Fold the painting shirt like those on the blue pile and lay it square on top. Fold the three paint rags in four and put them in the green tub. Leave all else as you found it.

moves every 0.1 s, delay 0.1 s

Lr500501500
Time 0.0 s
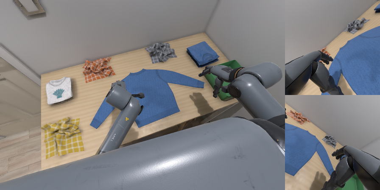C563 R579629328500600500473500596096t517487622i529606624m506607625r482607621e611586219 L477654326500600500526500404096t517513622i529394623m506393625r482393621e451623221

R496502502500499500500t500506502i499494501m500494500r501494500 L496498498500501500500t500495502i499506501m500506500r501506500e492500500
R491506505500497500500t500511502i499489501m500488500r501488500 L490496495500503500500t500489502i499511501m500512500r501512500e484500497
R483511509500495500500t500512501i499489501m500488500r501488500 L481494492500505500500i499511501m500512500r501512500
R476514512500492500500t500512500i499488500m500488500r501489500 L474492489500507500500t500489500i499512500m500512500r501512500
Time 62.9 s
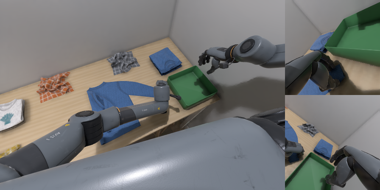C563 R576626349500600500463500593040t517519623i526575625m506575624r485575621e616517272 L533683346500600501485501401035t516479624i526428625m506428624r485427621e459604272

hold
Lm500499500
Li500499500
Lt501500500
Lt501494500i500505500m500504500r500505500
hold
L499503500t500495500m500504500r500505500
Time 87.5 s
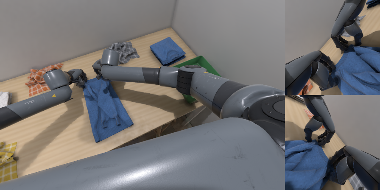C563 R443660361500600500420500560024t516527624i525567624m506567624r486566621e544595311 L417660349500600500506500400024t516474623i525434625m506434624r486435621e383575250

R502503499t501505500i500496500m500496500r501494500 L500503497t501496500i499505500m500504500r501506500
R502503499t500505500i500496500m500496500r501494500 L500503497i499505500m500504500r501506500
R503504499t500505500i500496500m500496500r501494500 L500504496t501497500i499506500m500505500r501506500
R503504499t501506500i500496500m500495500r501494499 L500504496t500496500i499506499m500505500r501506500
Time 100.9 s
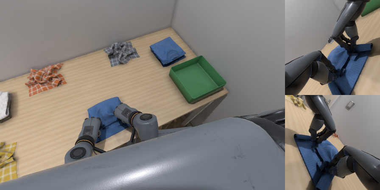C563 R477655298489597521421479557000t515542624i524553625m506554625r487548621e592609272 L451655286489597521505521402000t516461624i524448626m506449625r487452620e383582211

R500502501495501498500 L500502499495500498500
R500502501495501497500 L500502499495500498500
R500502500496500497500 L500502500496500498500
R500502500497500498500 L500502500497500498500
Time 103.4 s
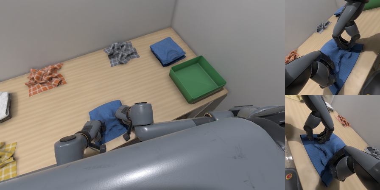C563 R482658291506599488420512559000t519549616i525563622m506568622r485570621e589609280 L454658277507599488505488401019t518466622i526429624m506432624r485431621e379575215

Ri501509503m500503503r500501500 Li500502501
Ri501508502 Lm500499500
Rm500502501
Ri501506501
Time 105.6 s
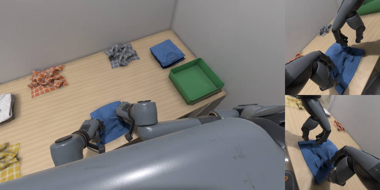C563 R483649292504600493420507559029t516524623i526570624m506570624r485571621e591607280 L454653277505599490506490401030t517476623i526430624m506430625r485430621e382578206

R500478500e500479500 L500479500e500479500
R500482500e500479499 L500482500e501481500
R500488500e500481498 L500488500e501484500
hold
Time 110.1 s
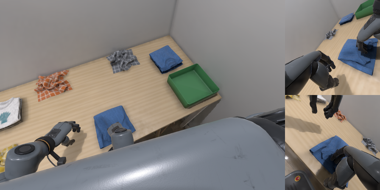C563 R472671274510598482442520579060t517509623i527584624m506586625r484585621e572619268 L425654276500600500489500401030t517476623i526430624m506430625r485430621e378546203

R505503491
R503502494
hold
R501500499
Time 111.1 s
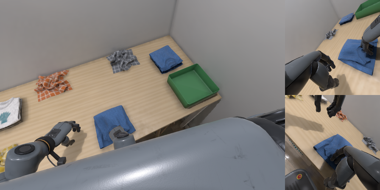C563 R474672271510598482442520579054t517511623i527581624m506583624r484582621e574619266 L425654276500600500489500401033t517478623i526428624m506428625r485428621e378546203

R501488502t500499500i500499500m500499500r500499500 L501500500
R501490503t500502500i500498500m500497500r500498500 L504502499500501500500
R502493504501500501500t500507499i500494500r500497500 L509504499500502500500
R503496505503502501500t500501500i500499500m500499500r500498500 L513507499500503500500
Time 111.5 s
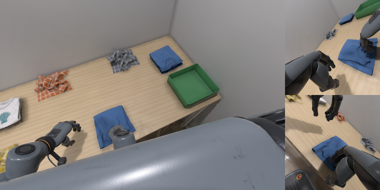C563 R474667272510598482442520579043t517517624i526576624m506577624r485576621e574619266 L426654275500600500488500401036t517479623i526427624m506427625r485427621e378547202

R504498506503503501500t500503500i500498500m500499500r500499500 L517508499500504500500
R505499507503503501500t500499500i500501500m500499500 L519509499500505500500
R506500509504503502500 L520510499500506500500
R506500510504504502500 L520511499500505500500
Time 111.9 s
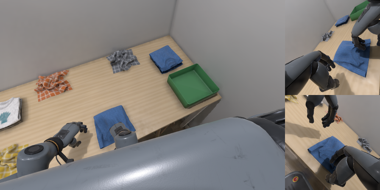C563 R476666275507599487445515582036t517521623i526573624m506574625r485574621e577618266 L433658275500600500481500402036t517479623i526427624m506427625r485427621e378557202

R507499510504504502500 L520510499500505500500
R506499510504503502500 L520510499500505500500
R506500510504503501500 L519510499500505500500
R506501510504503501500 L520510498500505500500
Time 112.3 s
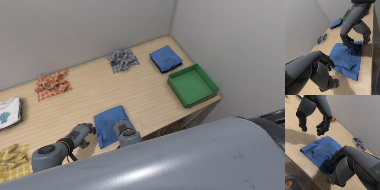C563 R478666280504600492450509586036t517521623i526573625m506573625r485574621e580617266 L442663275500600500474500403036t517479623i526427624m506427625r485427621e380567202

R505501510504502502500e507497505 L520510498500505500500
R505504509503501502500 L519509499500505500500
R504506509503500502500 L518508499500505499500
R503506507 L515507499500504499500
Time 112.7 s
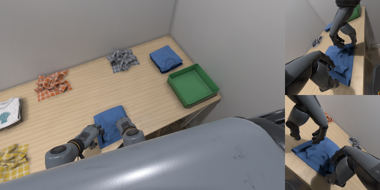C563 R480667283502600497452503588036t517521623i526573625m506573625r485574621e582616267 L449666274499600500468500405036t517479623i526427624m506427625r485427621e381573203

R502505505502500501500 L511506499500503500500
R501503502
hold
hold
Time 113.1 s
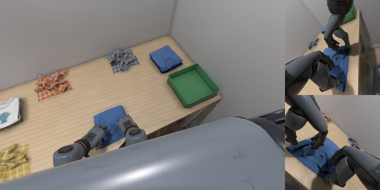C563 R481669286500600500452500588036t517521623i526573625m506573625r485574621e584615268 L454669274500600500463500407036t517479623i526427624m506427625r485427621e383577204

R500505501 L501505500
R500510501500501500500 L501510500
R500512501 L500512500e502506502
R500512501 L500512500
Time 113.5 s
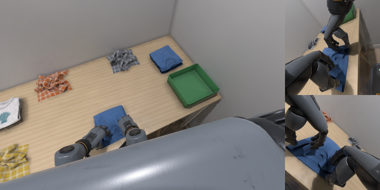C563 R481672286500600500452500588036t517521623i526573625m506573625r485574621e583615267 L454672274500600500464500407036t517479623i526427624m506427625r485427621e383580204

R500512501 L500512500
R500510501 L500511500
R500506501 L500507500
hold
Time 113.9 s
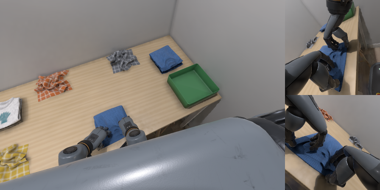C563 R481676286500600500452500588035t517521623i526573624m506572624r485574621e583616267 L454676274500600500463500407036t517479623i526427624m506427625r485427621e385582204

Ri500500501 L499501500500501500500
R501504500
Ri500501501
Rm500502501 Li500500501
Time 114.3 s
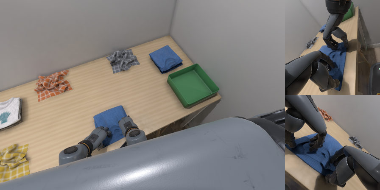C563 R481676287499600501453499588035t517521623i526572625m506572624r485574621e583616267 L454677274500600501463501407036t517479623i526427624m506427624r485427621e385582204

hold
Ri500502500 L499502500
R501503500 Li500499500
hold
Rm500502501 L499503499
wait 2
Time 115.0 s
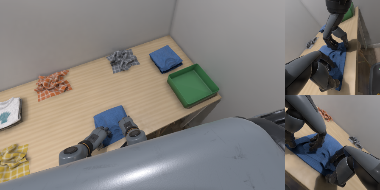C563 R481676287499600501453499588035t517521623i526573625m506573625r485574621e583616267 L454677274500600501463501407036t517479623i526427625m506427624r485427621e385582204

Ri500502500
Rm500502500
hold
Ri500502501
Rm500502501 Lm500499501
Li500499500
R500503501t500502500i500498500m500499500r500497500 L500502500t500497500i500503500m500502501r500503500
R500503502t500504500i500495500m500495500r500495500 L500502501t500495500i500505500m500505500r500505500
R499503503i499495500r500495500 L500503502m500505500r500505500
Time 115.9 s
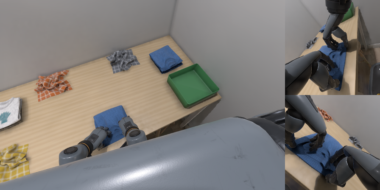C563 R481676287499600501453499588032t517522623i526571625m506571624r485571621e582616267 L454677274500600501463501407032t517477623i526429625m506429625r485429621e385583204

R499503503t500503500i500495500m500496500r500494500 L500503502t500496500i499505500m500506500r500505500
R499503502t500503500i500495500m500496500r500494500 L500503502t500496500i499505500m500505500r500505500
R499503502i500495500m500496500r500494500 L500502502t500496500i500505500m500505500r500505500
R499503502t500503501i500495500m500496501r501494500 L500503502t500496500i499505500m500505500r500505500
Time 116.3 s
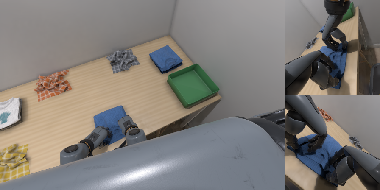C563 R480676288499600500453499588024t517526623i525566625m506566624r486565621e582616268 L455677275500600501462501407022t517473624i525434625m506434625r486435621e385583205

R499503502t500503501i500495500m500496501r501494500 L500503502t500496500i499505500m500505500r500505500
R500503502t500504500i500495500m500496500r501494500 L500503502t500496500i499505500m500505500r500505500
R500503502t500506500i500495500m500495500r501494500 L500503502t500496500i499505500m500505500r500505500
R499504502t500506500i500495500m500495500r501494500 L500502502t500495500i499506500m500505500r500505500
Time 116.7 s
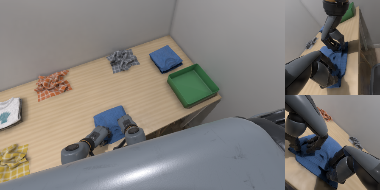C563 R479676289499600500453499588015t517529624i525560625m506561624r486558621e581616268 L455677276500600501463501407012t517469624i525440625m506440624r486441621e385584206

R499504503t500505500i500495500r501494500 L500503502t500495500i499506500m500505500r500505500
R500503503t500506500i500495500m500496501r501494499 L500503502t500495500i499506500m500505500r500506500
R500503502t500507500i500495500m500496501r501494499 L500503502t500495500i499506500m500505500r500506500
R499504502i500495500m500496501 Lt500494500i499506499m500505500r501506500
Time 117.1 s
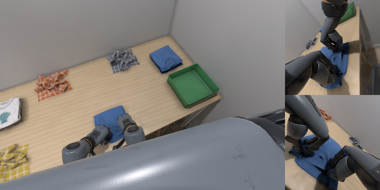C563 R479676290499600500452500588003t517535624i524554625m506555625r487550621e581616269 L456677278500600501463501407000t517464624i524448625m506447624r487448621e385585207

R500504502t500508499i499494499m500495500r500498500 L499503501t500494499m500505500
Rt500505499m500494500 Lt500493499m500505500
R501503500t501511497m500498499 Lt500492499
Rt502522493i499490496m500496497
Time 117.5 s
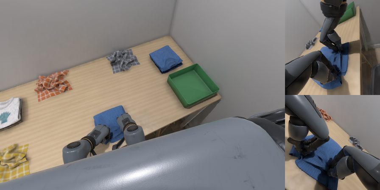C563 R478676291499600500452500588000t516535625i524551625m506551625r487548621e580616269 L456677278500600501462501407000t516462624i524451624m506451625r487452621e385585207

Rt504532487i499484493m500493495 Lm500501500
Rt505534485i499482492m500492496 Lt502485495i499508497m500504498
Lt504475490i499514494m500507497
Lt505469485i499518492m500509495
Lt505471486
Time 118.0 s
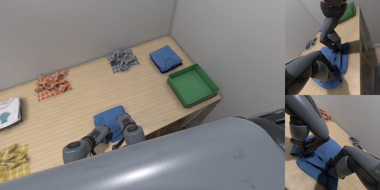C563 R478676291499600500452500588000t516537625i524551625m506551624r487548621e580616269 L456677278500600500463500407000t515458624i524452624m506453624r487452621e385585207

hold
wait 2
R505500494t504529487i499485493m500494496r500502500
R509498489t503513494i500498498m500504499r499511501
R508498491500498500500t501491499i501514500m500516500r498523502
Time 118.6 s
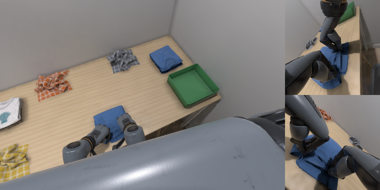C563 R480675289500600500453500588000t515538624i524552625m506551624r487549621e582616268 L456677278500600500463500407000t515458624i524452624m506453624r487452621e385585207

R505499496501496500500t501481500i502519500m500521501r498523500
R504500500501495500500t501478500i502518499m500518500
R502499501501495501500t500486500i502516498m500509500
R502499501501494501500t500496500i501511498
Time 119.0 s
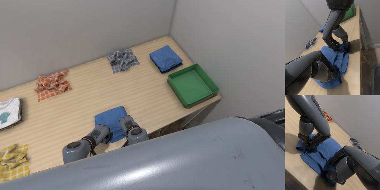C563 R482675288499600501448499585033t517522624i526570625m506572624r485572621e585614269 L456677278500600500463500407000t515458624i524452624m506453624r487452621e385585207

R502500501501494501500i500504500
R502500501501494501500i500498501
R502500501501494500500t500501500i500496501
R501500501501494501500t500505499i500501500r500497500
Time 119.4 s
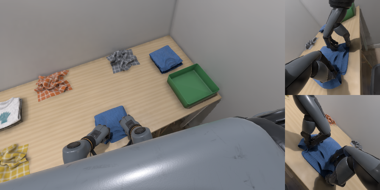C563 R483674288498600503441496581038t517520624i526577624m506573624r485573621e588613270 L456677278500600500463500407000t515458624i524452624m506453624r487452621e385585207

R501500501501494501500t500509499i500499500m500498500
R501500500501494501500t501510499
R500500500501494501500
Rt500503500m500498500r500498500
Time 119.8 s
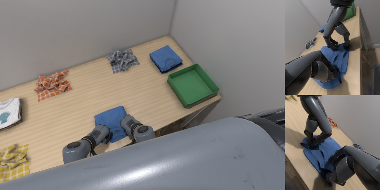C563 R483674288496600505433494574028t517528623i526574624m506571624r485571621e590610273 L456677278500600500463500407000t515458624i524452624m506453624r487452621e385585207

Rt499500500r500497500
Rt500498500
Rt500498500m500499500r500498500
Rt500498500
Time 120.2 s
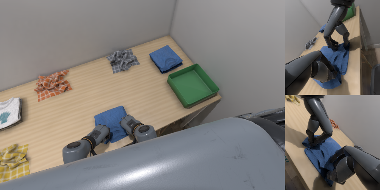C563 R483674288495600505432493573027t517529623i526574624m506570624r486568621e590610273 L456677278500600500463500407000t515458624i524452624m506453624r487452621e385585207

R500502500501500501500
R500504500502499502500t500498500
R500506499503499503500i500501500
R501506499503500503500e502499499
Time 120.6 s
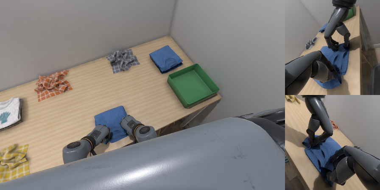C563 R483675288493599508432489572028t517527623i526574624m506569624r486567621e591610272 L456677278500600500463500407000t515458624i524452624m506453624r487452621e385585207

Re501499501
Rt500499501
hold
R500502500
hold
R500503500
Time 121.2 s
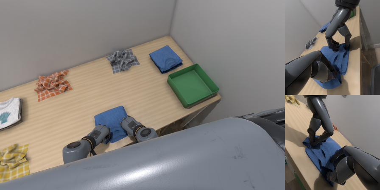C563 R483676288491599509432487572028t516528623i526575624m506569624r486567621e591610273 L456677278500600500463500407000t515458624i524452624m506453624r487452621e385585207

hold
R500504500
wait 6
R500503501t501504499i500497500m500499500
R499503502t502513497i499492499m500496499
R498503503t503522493i499487498m500494498
R498503503t503522492i499487497m500493498r500499500
R498502503t502516494i499489498m500493499r500498500
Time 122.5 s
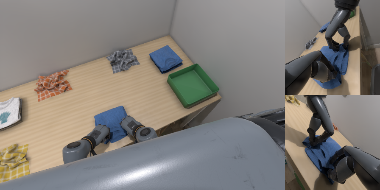C563 R482676289491599509432487572013t518538621i526568624m506566623r486567621e591610273 L456677278500600500463500407000t515458624i524452624m506453624r487452621e385585207

R498502503i499492498r500497500
R498503503t501508497i499491498m500495499r500497500
R498503503t501509497i499491498m500494499r500496500
R498503503t501510496
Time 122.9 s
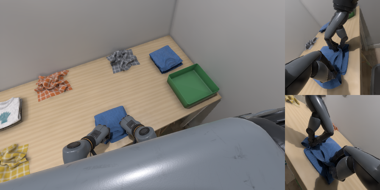C563 R481676289491599509432487572000t519547618i525563623m506562623r486564621e590611273 L456677278500600500463500407000t515458624i524452624m506453624r487452621e385585207

R498503504t501511495i499491497m500494498r500497500
R498503504t501512495i499491497m500494498r500497500
R498503504
Ri499491497
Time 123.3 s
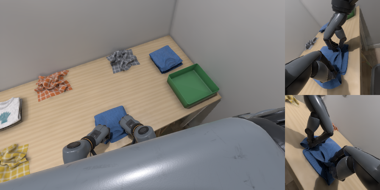C563 R480676290491599509432487572000t518546619i525562623m506560623r486560621e589611274 L456677278500600500463500407000t515458624i524452624m506453624r487452621e385585208

Rt502513494i499490497m500494498
R500503502r500499500
hold
Rm500493498
Rt502514494
hold
Ri499489497
Rr500499500
Rt502515493i499489496m500493497
R500502501i499489496 L498500500
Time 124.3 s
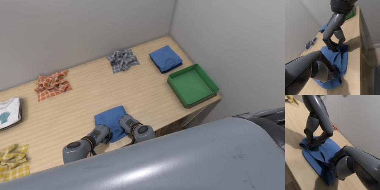C563 R480676291491599509432487572000t518546620i525561624m506559624r486558621e589611274 L456677278500600500463500407000t515458624i524452624m506453624r487452621e385585208

R500498502m500493497r500499500 L498496500
R500493502 L497492501499499500500
R499488503 L497487502
R499485503 L498484502
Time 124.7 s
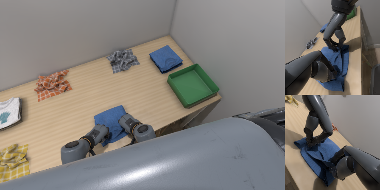C563 R480673291491599509432487572000t518547620i525561624m506559624r487557621e589610274 L455674278500600500463500407000t515458624i524452624m506453624r487452621e384582207

R498484503499501499500 L498484502
R497485504499501498500i499488496 L497485503
R496485506498502498500 L496486505
R496485507498502497500m500493497 L496486507
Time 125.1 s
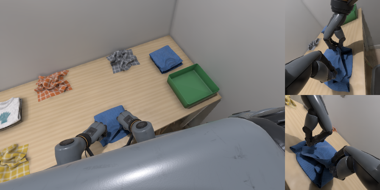C563 R479667293493599508432489573000t518547620i525561624m506559624r487557621e589610275 L454668279500600500463500407000t515458624i524452624m506453624r487452621e382579208

R495486508498502497500t502515493r500499500e492501510 L495486508t502500500i500497501m500496500r500497500
R495488508498502498500e492501510 L496488508
R496490508499502498500e493501507 L496490507m500497500
R497493506 L498493505t501498499i500500499
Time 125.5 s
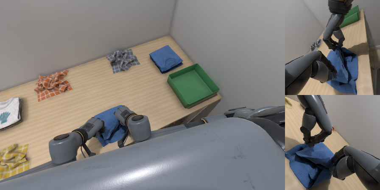C563 R477661296497600505435495576000t518547620i525561624m506559624r487556621e585611279 L452661282500600499463500407000t516459624i524448625m506449624r487449621e380574210

Lt501497499i500501499
Lt501498499i500500499
Lt501497499i500501500
Lt501497499m500501500
R500500500499500500500 Lt501496499
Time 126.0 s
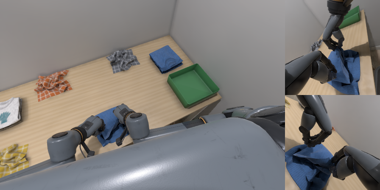C563 R477661297498600505435495576000t518547620i525561624m506559624r487556621e585611280 L452661283500600500463500407000t516458623i524448625m506449624r487449621e379573211

Lt501497499i500502499
hold
Lt500498499
Lt501497499
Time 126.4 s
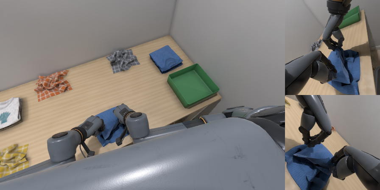C563 R477661297498600504435495576000t518547620i525561624m506559624r487556621e585611280 L452661283500600500463500407000t516458623i524448625m506449625r487449621e379573211

hold
Lt501496499
hold
hold
Lt500497499
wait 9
Li500501500
hold
hold
Lt501498499i500501499
hold
hold
Lt500497499i500502500
Lr500499500
R501501499 L499500500500499500500t500504500i500495501m500494501r499493501
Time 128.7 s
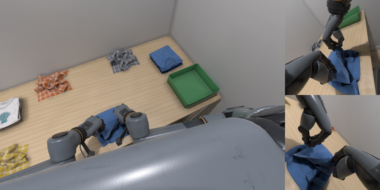C563 R477661297498600504435495576000t518547620i525561624m506559624r487556621e585611280 L452661283500600500463500407000t516459623i524447625m506449625r487449621e379573211

R502502498 L498500500499497500500t500518501i501485501m500484501r499484501
R502504496501500500500 L497500499498496500500t500526500i502475500m500474501r498475500
R502506495 L498499499498495500500t500525500i502479500m500480500
R503507495501499501500 L497499499498494501500i502484499m500488499r499489499
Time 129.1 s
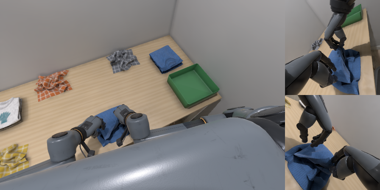C563 R478661296498600505435495576000t518547620i525561624m506559624r487556621e585611279 L451661283500600498467498406021t516472624i525435626m506435626r486434622e380573210

R503507495 L496500499498493501500m500493499r499493499
R503507495501499501500 L496500498498493500500t501502500i500497499
R503507495 L497500498498494500500r500497500
R503508496501499500500 L496499499497494501500t501499500
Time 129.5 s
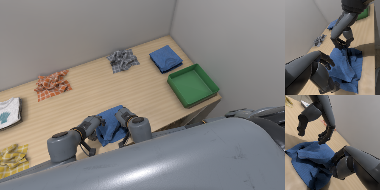C563 R479665294496600506434493575000t518547620i525561624m506559624r487556621e587611277 L449661282500600495477495403051t516488623i527420625m506421625r484420621e380574209

R502508496 L496499500497493501500
R502508496500499501500 L496500499498493501500
R501508496501499502500 L496500499498494501500
R501509497501499502500 L496499499498494500500
